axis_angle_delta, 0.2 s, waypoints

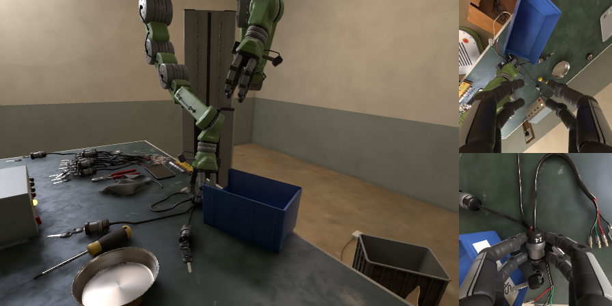R 496 90 26, 30 -5 -95, -83 -51 -24, 23, tips 18 -19 146, 18 20 146, -18 23 146, -18 -21 146. L 506 184 364, 35 -27 -90, 93 2 36, 36, tips 18 26 147, 18 -26 146, -18 -26 146, -18 26 146. Camera 1193 239 416, -95 -9 -31, -10 99 5

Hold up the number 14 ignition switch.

right position: -0.5 -1.4 4.1; gripper: 0.9; thumb: 0.0 1.2 -0.4; index: 0.0 -1.7 -0.6; middle: 0.0 -1.5 -0.5; ring: 0.0 1.5 -0.5
left position: 0.0 0.0 0.0; rotation: 0.71 -0.20 -0.68 0.7; gripper: 3.6; thumb: 0.0 0.0 0.0; index: 0.0 0.0 0.0; middle: 0.0 0.0 0.0; ring: 0.0 0.0 0.0
